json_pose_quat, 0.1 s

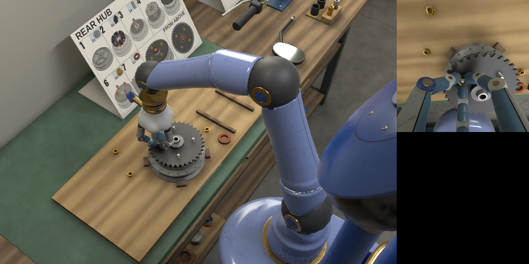R 487 27 111, 0 0 -100, -53 -85 0, 9, tips 0 -13 146, 10 6 146, -12 7 146. Camera -63 538 1157, 37 -46 -80, -77 -63 0
{"arm": {"position": [0.487, 0.027, 0.111], "rotation": [0.001, 0.961, -0.278, -0.002], "gripper": 0.009, "thumb": [0.000, -0.013, 0.146], "index": [0.010, 0.006, 0.146], "middle": [-0.012, 0.007, 0.146]}}

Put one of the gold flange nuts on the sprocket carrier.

{"arm": {"position": [0.488, 0.026, 0.111], "rotation": [0.000, 0.865, -0.502, -0.002], "gripper": 0.000, "thumb": [0.000, -0.005, 0.143], "index": [0.002, 0.002, 0.142], "middle": [-0.004, 0.002, 0.142]}}
